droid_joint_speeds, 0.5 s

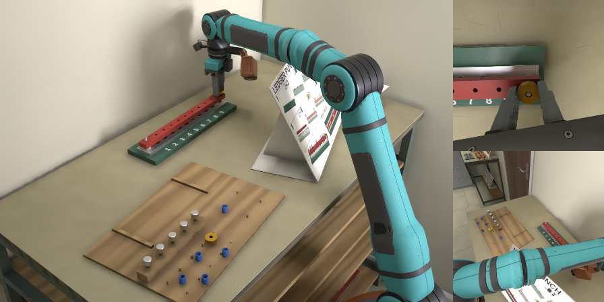R joints 15 25 72 0 83 150, 880 -216 71, 0 0 -100, 26 -97 0, 27. Base. Camera -143 1001 878, 53 -65 -55, -78 -63 0

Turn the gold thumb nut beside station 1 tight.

[0.00, 0.00, 0.01, 0.00, 0.00, -1.70, 0.65, 0.000, 0.000, 0.000]
